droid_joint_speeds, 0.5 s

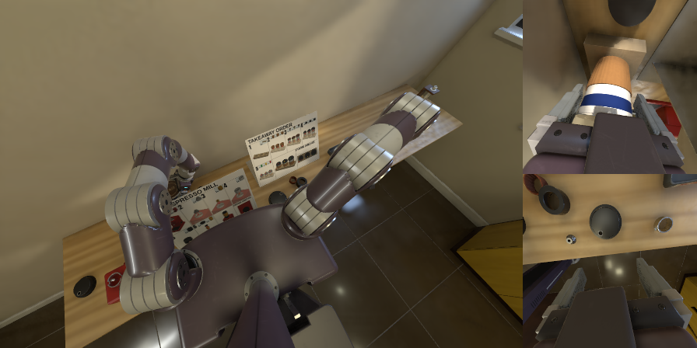R joints 74 39 33 94 -1 15 -82, 161 -536 163, -1 1 -100, 14 -99 -1, 94. L joints -13 59 31 71 -57 43 -25, 466 228 116, 1 59 -81, -100 -1 -2, 94. Torso joints 877. Base. Camera 0 -28 932, 42 -18 -89, -40 -91 0

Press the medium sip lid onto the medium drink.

[-0.33, 0.60, 0.00, -0.48, -0.03, -0.13, 0.01, 0.00, -0.08, -0.32, 0.00, 0.25, 0.17, 0.00, -0.06, 0.00, 0.000, 0.000, 0.000, 0.000]
